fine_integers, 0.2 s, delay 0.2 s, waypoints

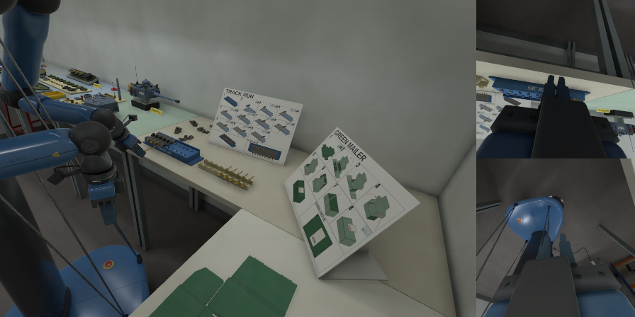R 183 -219 88, 0 0 -100, 0 -100 0, 18. L 298 204 38, 48 30 -83, -52 85 1, 8. Base. Camera 248 -754 547, 42 76 -49, 90 -44 9
18306,-21900,8829,31395,-20,3,1820,29769,20402,3751,-6899,24621,2201,846,0,0,0

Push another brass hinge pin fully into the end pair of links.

18352,-21859,8800,31396,-20,4,1820,30786,20978,3758,-6901,24632,2187,10,-1,-16,4
